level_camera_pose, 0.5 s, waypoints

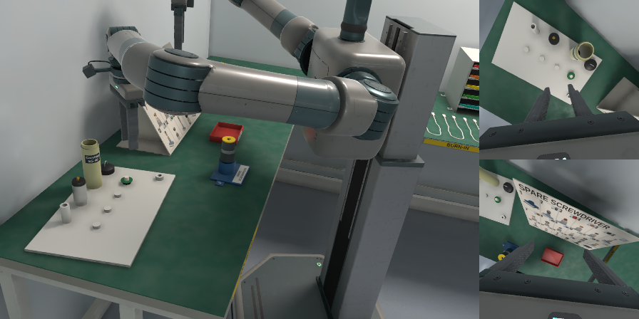R -171 375 1420, 0 100 0, -7 0 100, 128. L -246 528 998, 1 100 1, -53 0 85, 46. Camera 701, 4 49 87, 100 -8 0
R457594605500600500493500600128 L438632499501600501447500585046

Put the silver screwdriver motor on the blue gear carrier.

L411640484500600500447500585046
